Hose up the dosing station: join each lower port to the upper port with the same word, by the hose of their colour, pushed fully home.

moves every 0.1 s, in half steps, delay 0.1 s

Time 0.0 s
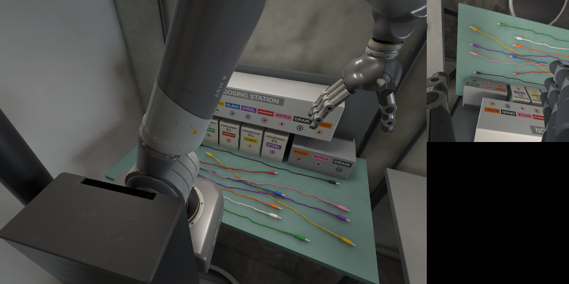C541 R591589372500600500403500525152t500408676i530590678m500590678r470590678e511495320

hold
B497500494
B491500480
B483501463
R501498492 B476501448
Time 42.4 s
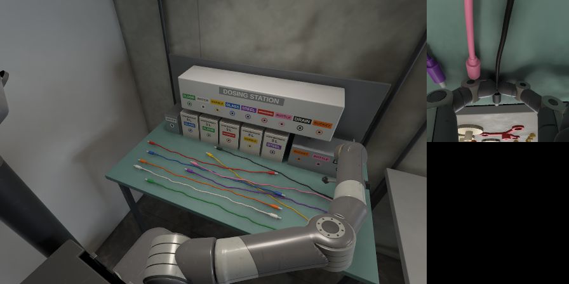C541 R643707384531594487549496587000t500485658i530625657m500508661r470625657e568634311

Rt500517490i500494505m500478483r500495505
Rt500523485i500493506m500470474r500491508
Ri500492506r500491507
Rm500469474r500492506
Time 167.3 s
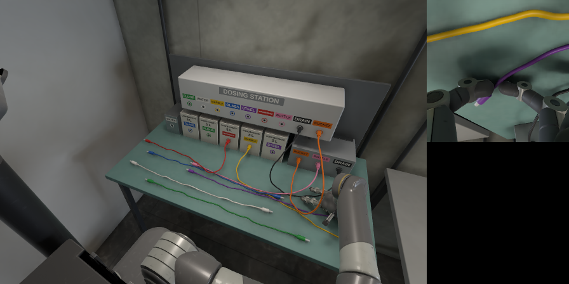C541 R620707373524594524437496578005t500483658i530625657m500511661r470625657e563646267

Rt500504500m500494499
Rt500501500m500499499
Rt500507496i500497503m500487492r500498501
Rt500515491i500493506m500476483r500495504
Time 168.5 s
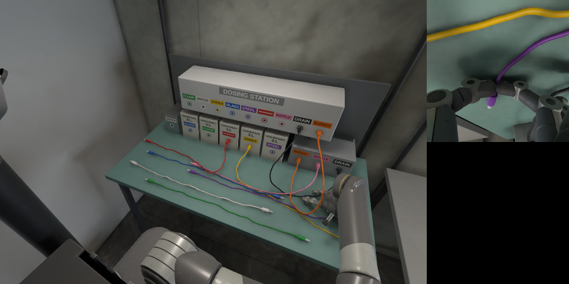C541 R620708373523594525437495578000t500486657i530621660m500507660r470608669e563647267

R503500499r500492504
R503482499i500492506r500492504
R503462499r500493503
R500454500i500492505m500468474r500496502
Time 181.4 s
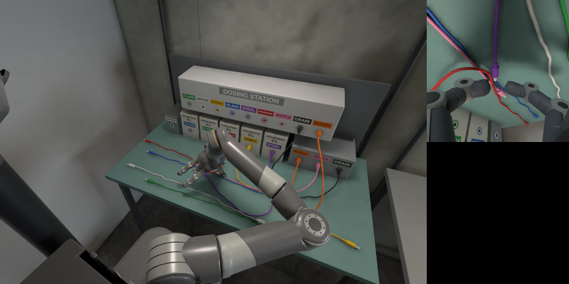C541 R488694422479593531413496451021t500477658i530625657m500521660r470625657e566656329

Re500504500
hold
hold
R504516502500496500500
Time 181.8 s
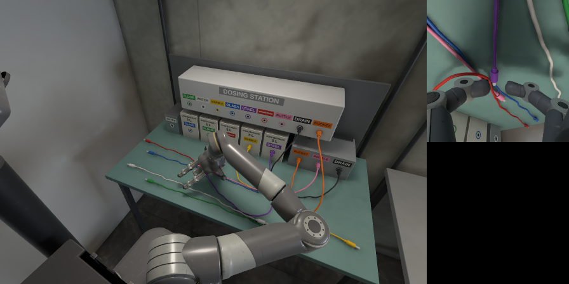C541 R488697422478593530413495450021t500477658i530625657m500521660r470625657e566657329

R506532500500494500500
R506540500500492500500
R504540500500492500500e499526491
R503534499
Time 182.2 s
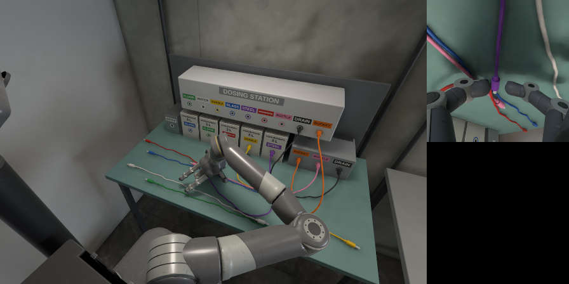C541 R489704423476593529416495446021t500477658i530625657m500521660r470625657e566662327

R500524500
hold
hold
hold
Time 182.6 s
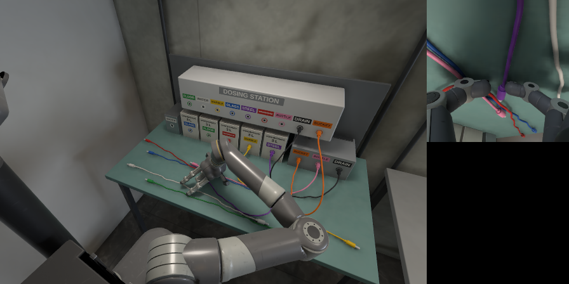C541 R490707423477593530417496445020t500478657i530625656m500521660r470625657e566662327

R498510499499500502500
Ri500499501
Rt500499502
hold
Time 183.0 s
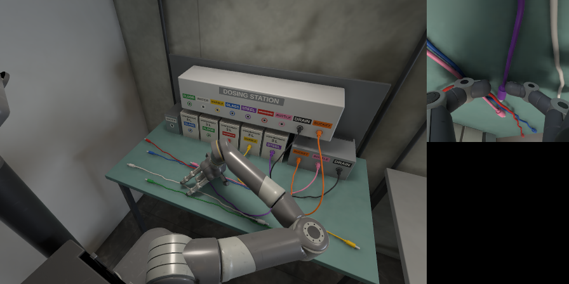C541 R490707423477592530417497445020t500478657i530626656m500521660r470625657e566663327

Ri500498502
hold
Rt500505501m500495500
Ri500499501
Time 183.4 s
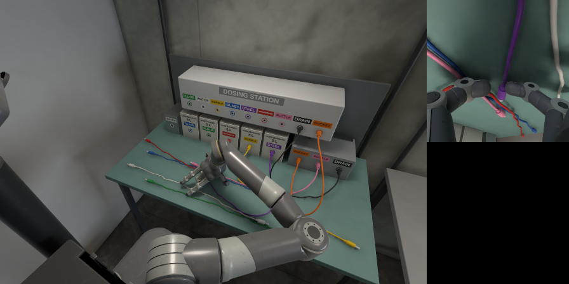C541 R490707423477592530417497445020t500478658i530625656m500521660r470625657e566663327

Rt500505500m500495500
Rt500504500m500495500
Rt500503500m500495500
R498506499t500503500m500495500
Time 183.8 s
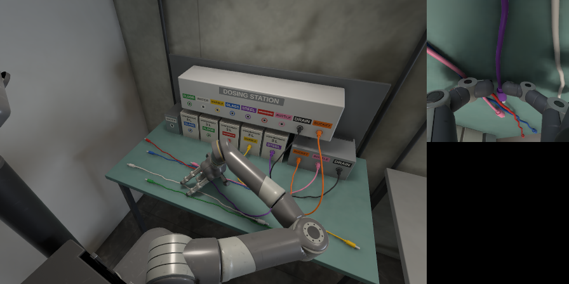C541 R490707423476593529416496445009t500482658i530626655m500515660r470625657e566663327

Rt500504500m500495500
R498506499t500504500m500494500
Rt500500499m500498499
Rt500506496i500496504m500490493r500496503
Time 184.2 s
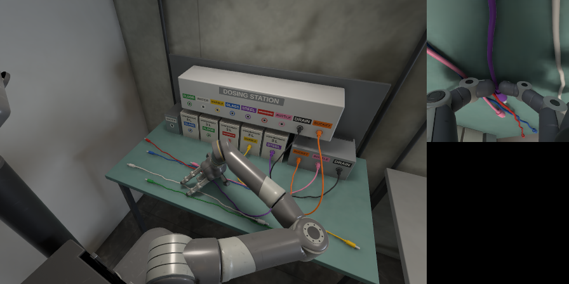C541 R490707423476593529416496445003t500484659i530627655m500511661r470625657e566663326

Rt500514492i500493506m500479486r500493506
Rt500520488i500492507m500471478r500493506
Rt500520487i500492507m500471478r500492506
Rr500492506
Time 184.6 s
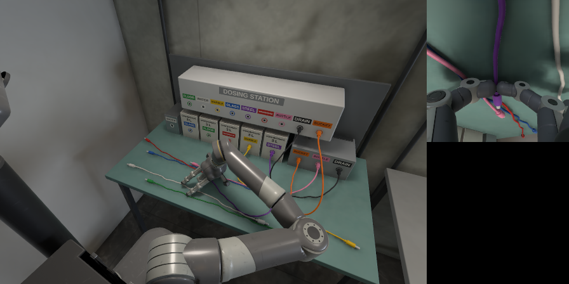C541 R490707422475593529416495445000t500486657i530626656m500508659r470618662e566663326

R497500501t500520487r500492506
R497482501m500471478r500492505
R500462500i500493506r500492505e499480508
R500454500t500519488i500492506m500472479r500492505
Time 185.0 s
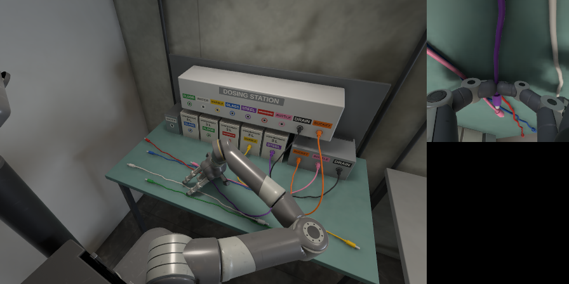C541 R490705423476593529416495445000t500487658i530620661m500508659r470609669e566661327

R500462500t500516490i500492506m500476483r500492505
R500480500t500512493i500492506m500480488r500492504
R500492500t500510494i500492505m500484491r500492504
Ri500492505
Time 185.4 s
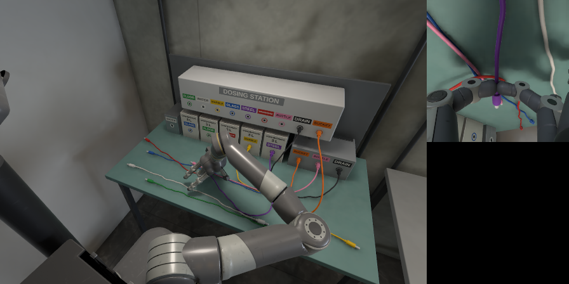C541 R490698422476593529417496445000t500487658i530611668m500508660r470599674e566658328

Ri500492505m500484490r500495502
Ri500492504r500497501
Rt500511493m500483489r500499500
Ri500496502
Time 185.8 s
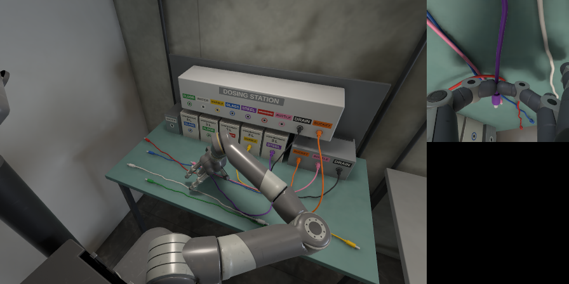C541 R490698423476593529417496445000t500486659i530601674m500508660r470593677e566658328

Rt500512493i500496502m500482489
Ri500495502m500482488
R500498500t500513492i500497501m500481487
R502480501500502500500i500498501m500480487
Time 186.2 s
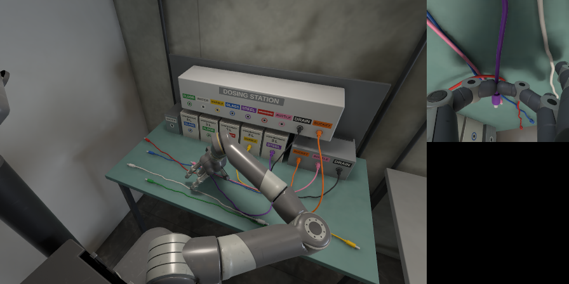C541 R490698423476593529417496445000t500487659i530596676m500508660r470594676e566658328

R506458502500504500500t500513491m500479486e500480506
R511434505502510501500t500514491e500470504
R518416508504516502500e503464499
R526406511508518506500m500478485e505470489
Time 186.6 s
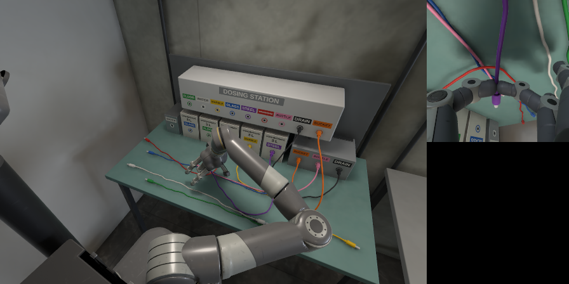C541 R491687423477592532414496450000t500487659i530595676m500508660r470594676e567651328

R529404514514520508500t500516489m500476483e504478484
R529402514518522510500t500518488m500473480
R529402514520524508500t500519487m500471478e503482482
R535404515519526506500t500521485m500469475e501478487
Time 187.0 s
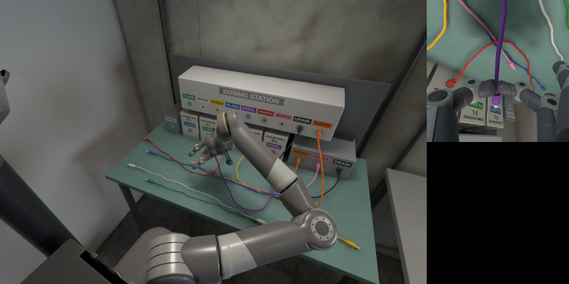C541 R498665427478586545407495464000t500487659i530595677m500508660r470594676e568647324

R538406518516528504500e501470492
R542418520507530503500e496450498
R546432524500534500500e492434503
R548450526494534500500e489436511
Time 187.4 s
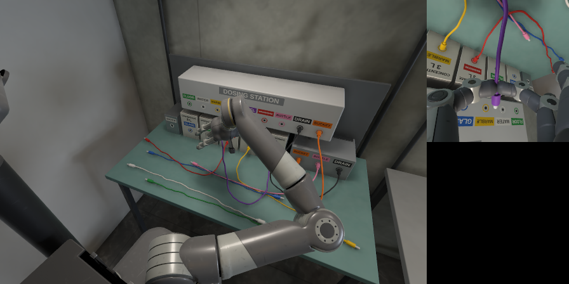C541 R507646431488582556401495486000t500487659i530595677m500508660r470594676e567636324

R546466526489534500500m500468475e485434515
R548486524485532500500e482438518
R548498526483532499500t500519487i500498500m500471479r500499501e479446524
R546508530480530500500t500516489i500496502m500476483r500495502e479456530
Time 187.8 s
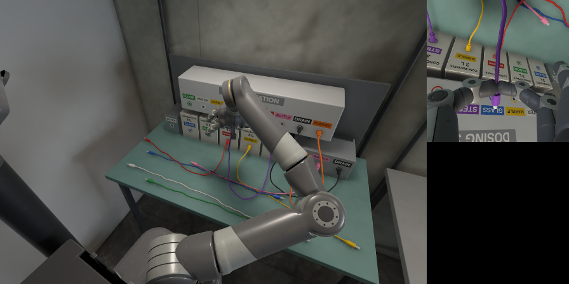C541 R518639436501587549401494511000t500487659i530595677m500508660r470594676e563623328

R545516532480526502500t500512492i500494502m500480488r500493503e477462534
R541526541479518504500i500497501m500481488r500497501e477478545
R534536549478510506500t500511493i500500499m500483489r500501500
R525536545481506505500i500503499r500504499
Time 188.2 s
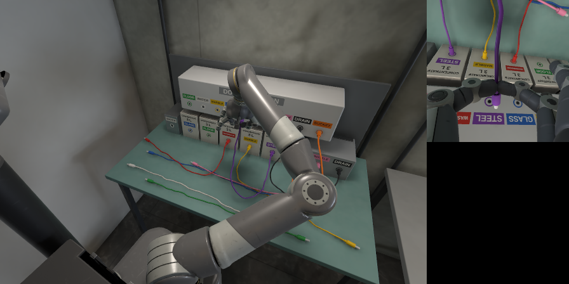C541 R528644444505594534404495529000t500487659i530589678m500508661r470589678e558617338

R516528535486502503500t500512492i500504499m500481488r500504498
R508514518r500502499
Rt500511493m500483489
hold
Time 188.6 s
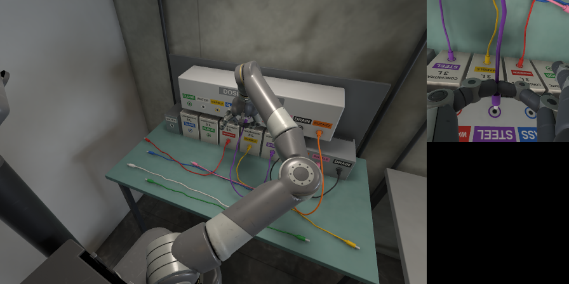C541 R531649450503597525405495531000t500487659i530594677m500508661r470593677e555616344

Ri500500499r500501500
hold
Ri500501499
hold
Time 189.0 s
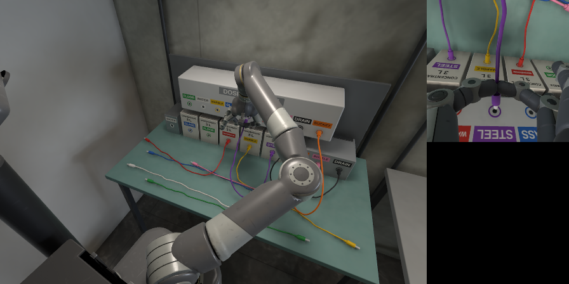C541 R531649450503597526405495531000t500487659i530593676m500508661r470594677e555616343

hold
hold
R502500501
R505498509497500501500
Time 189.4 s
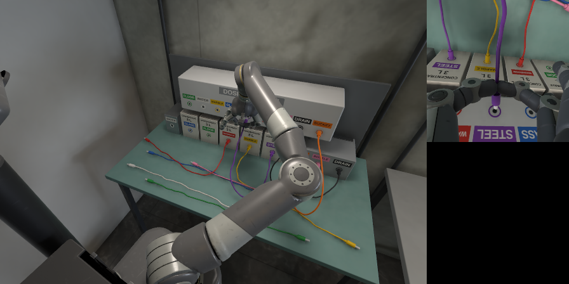C541 R531649450503597526405495531000t500487659i530594676m500508661r470594677e555616343

R508496516
R509500519
R506506518
R504508517
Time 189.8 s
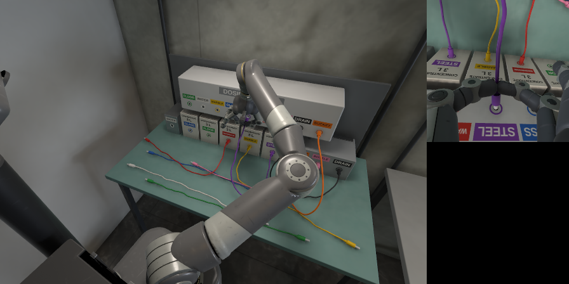C541 R533649453503597524405495531000t500487659i530594676m500508661r470594677e553615347

R502508516e496510516
R496500514
R493494512
R496492509m500482489r500500499
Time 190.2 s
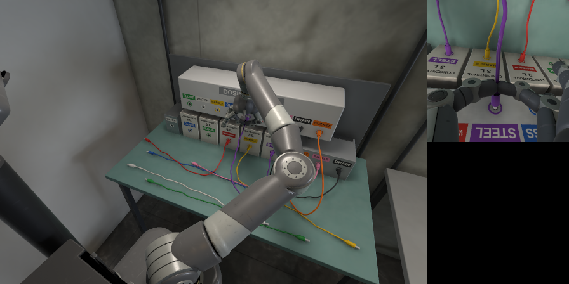C541 R533650456503597524405495531000t500487659i530594676m500508661r470594677e552616349

R501496509t500509494i500503499m500486491r500503498
R503500508i500508497m500487492r500508496
Ri500510495m500486491r500510495
Ri500509495m500485491r500510495
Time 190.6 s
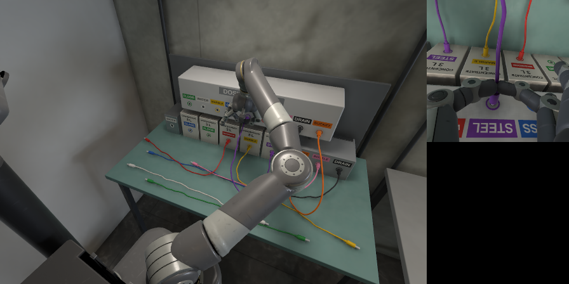C541 R532649458503597525405495531000t500487659i530599674m500508661r470599674e551616350

Rt500510494i500507496r500507496
Rt500511493i500505497m500484490r500505497
Rm500483490r500503498
Rm500482489
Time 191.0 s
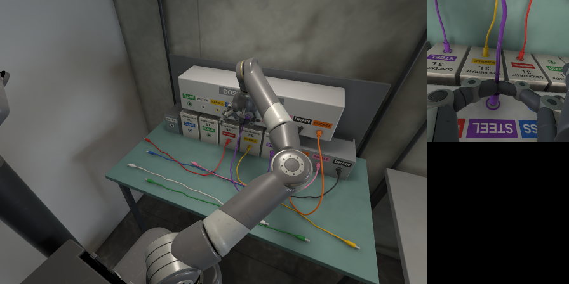C541 R532649458503597525405495531000t500487659i530607670m500508661r470607670e551616350

Rt500512492m500482488
Rm500481488
R502500505t500513491i500499501m500480487r500499501
R506500511
R508502516t500514491i500498501m500479486r500498501
R510504522i500498501r500498501
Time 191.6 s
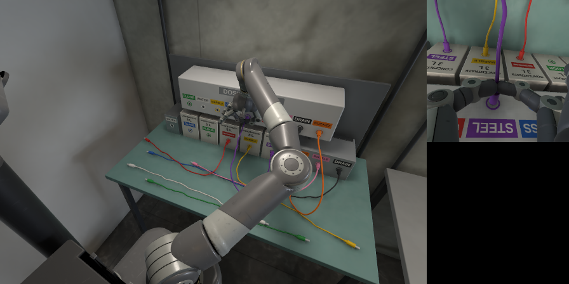C541 R532649458503597524405495531000t500487659i530608670m500508661r470608670e550615351

R515504526t500514490i500498501m500478485r500498501
R514504528t500515490m500477484
R513504527i500498501r500498501
Rt500516489m500476483
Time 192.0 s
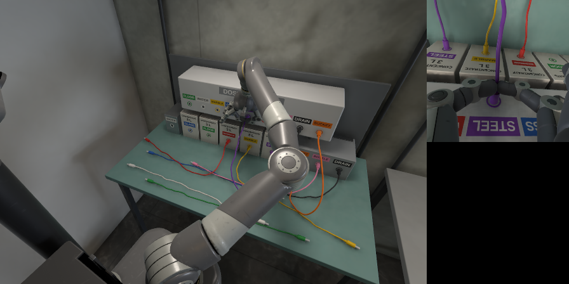C541 R533649460502597524405494531000t500487659i530606671m500508661r470606670e549615353

Ri500498501m500475483r500498501
Ri500498501m500475482r500498501
Rt500517489i500498501m500474482
Rt500517488i500498501m500473481r500498502
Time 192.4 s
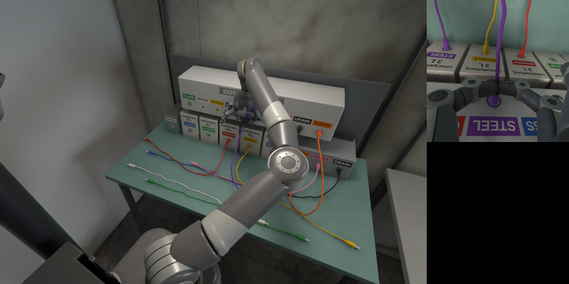C541 R533649460502597524405494531000t500487659i530604672m500508661r470604672e549615353

R510506524
R506504516t500518488i500498502m500472480r500497502
R503504508e502504501
R498502499t500519487i500497502m500471478r500499500e503506497
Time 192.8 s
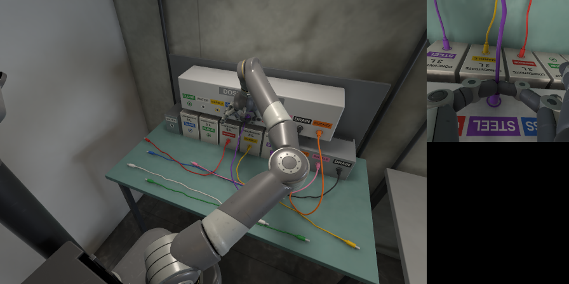C541 R533649460503597525405495531000t500487659i530602673m500508661r470601674e550616352

R496502494i500498501r500498500
Rt500520486m500470477r500498501
R498500499t500518488i500499500m500473480
Rt500516489m500476483r500501500
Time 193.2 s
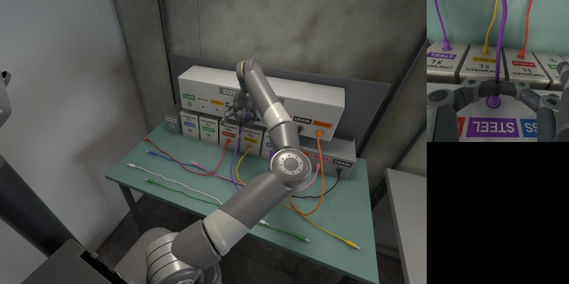C541 R533649459503597525405495531000t500487659i530600674m500508661r470599674e551616351

Rt500514491i500502499m500479486r500502499
Rt500512492i500504498m500481488r500504498
R500500500t500506494i500510494m500490492r500510494
R501500503t500496498i500516490m500504497r500516490
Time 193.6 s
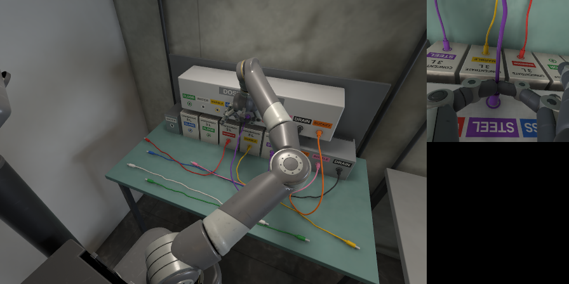C541 R533649459503597525405495531000t500487659i530603672m500508661r470603672e550616351

Rt500491500i500519487m500512499r500521485
R502494501t500490501i500515489m500513500
R501476498t500492500i500510492m500511501
R493460497500498500500t500496500m500504501
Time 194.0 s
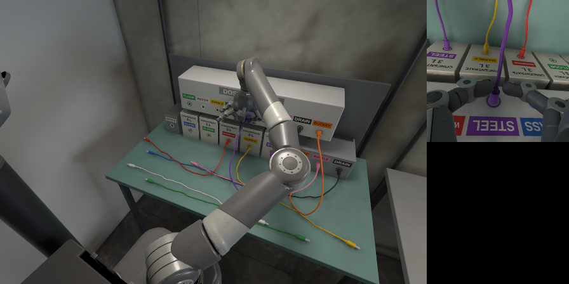C541 R533647459503597525405495531019t500478658i530622659m500520660r470623658e550614351

R476458501500494500500t500499499
R456468508501490498500r500501499e482484516
R428484516502482496500e480496528
R409498521503476497500e478502532
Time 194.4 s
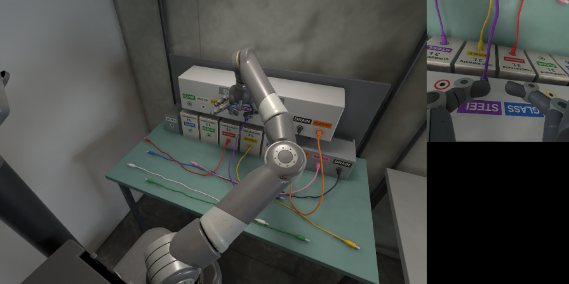C541 R523640461502597525403496522021t500477657i530625657m500521660r470624657e546610355

R399510525503474499500e476510536
R397518524503474499500e475514539
R399526525503474499500e475518539
R399528525504474500500e474522541
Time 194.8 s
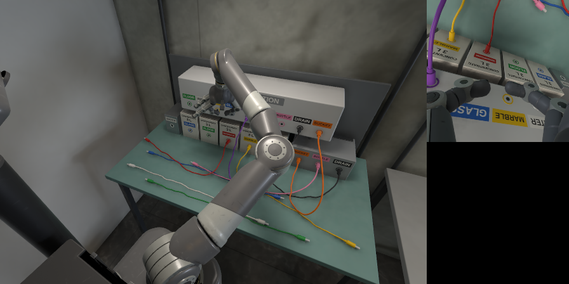C541 R501644467498596527400497503021t500477657i530625657m500521660r470625657e540613364

R400532526504474502500e472524542
R401534524504474502500e470524542
R401536524504474502500e467526543
R401536524504476502500e463528543
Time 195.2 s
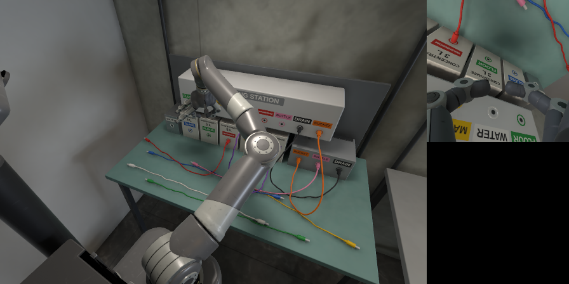C541 R478652472492596528402497483021t500477657i530625657m500521660r470625657e532618373

R403538525504476502500e462530540
R404540523504474502500e459532541
R404542523504476502500e455532540
R404544523503476503500e452530538
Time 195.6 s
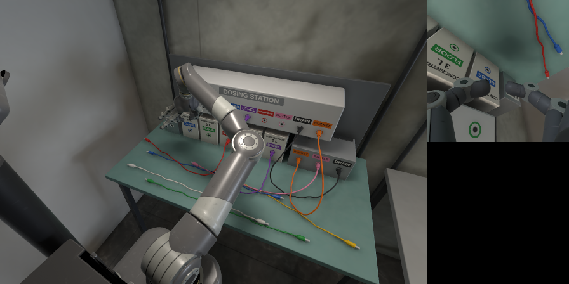C541 R456661478486595528407497464021t500477657i530625657m500521660r470625657e522624383

R404544523503476503500e450532536
R406544522505476504500e448534537
R406546522504476502500e443532533
R408546524504476502500e440532529
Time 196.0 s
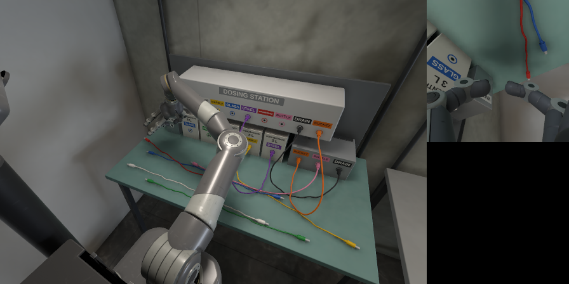C541 R435671483480594526415496448021t500477657i530625657m500521660r470625657e510630391

R406546524503476503500e436536528
R408548522503476503500e434534524
R408550522503476503500e428532522
R413552522503478503500e424532520
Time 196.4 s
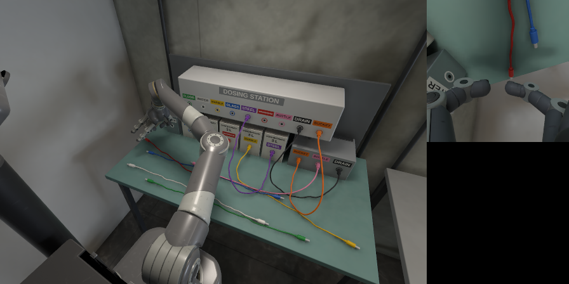C541 R417680488474594524425496434021t500477657i530625657m500521660r470625657e498636397

R422558520503480503500e434536514
R440560514503484503500e451538508
R468554508
R490540504502498501500
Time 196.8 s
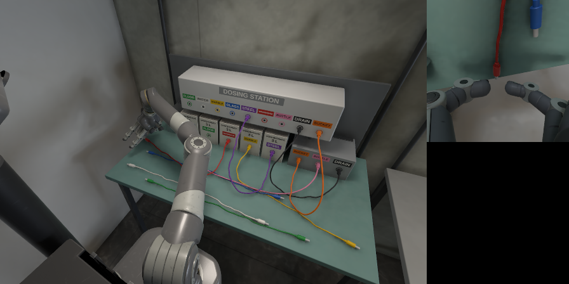C541 R401693492470593521435495424021t500477657i530625657m500521660r470625657e482643400

R497518501
hold
hold
hold
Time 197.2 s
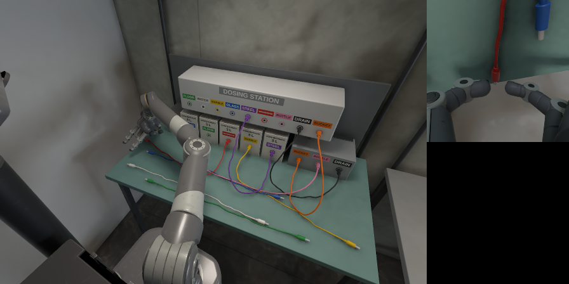C541 R400697492469593521435496424021t500477657i530625657m500521660r470625657e481646400

hold
R503514497500496500500
R508532497500494500500
R510540498501492503500
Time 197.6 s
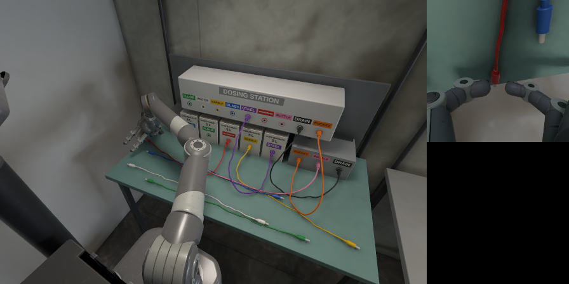C541 R401700492469593520437496423021t500477657i530625657m500521660r470625657e482647400

R505538498501492503500
R503532497e504526500
R501522498
R502512501
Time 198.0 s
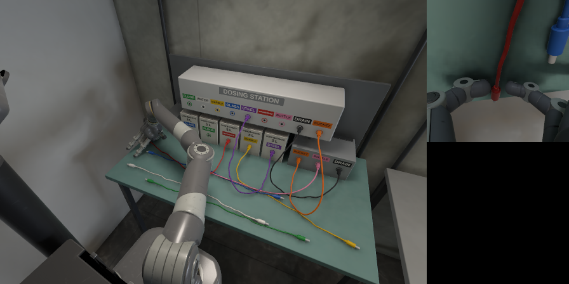C541 R402707491467592519440495420021t500477657i530625657m500521660r470625657e484652400

Rt500500501i500499501
hold
Ri500499501
Rt500503501i500499500m500496500
Rt500504501m500495500
Rm500495500
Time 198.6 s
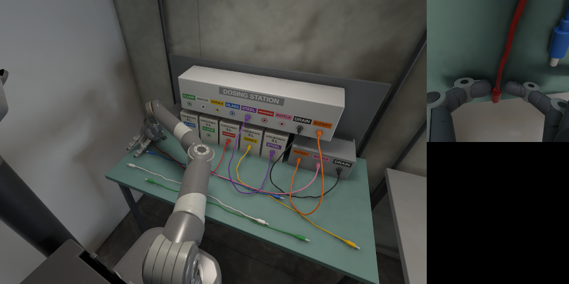C541 R402707492467592520440495420017t500479657i530625657m500519660r470625657e484653400

Rt500503501m500495500
Rt500503501i500501499m500495500
R500504500501500498500t500503501m500495500
Rt500503500m500495500
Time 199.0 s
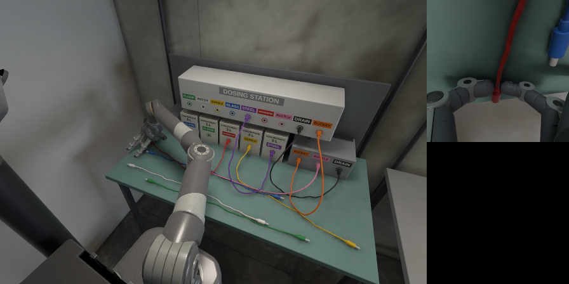C541 R402707491467592519440495421007t500482658i530623658m500513660r470625657e484652400

Rt500504500m500495500
Rt500504500m500495500
Rt500504500m500494499
Rt500505500m500494499
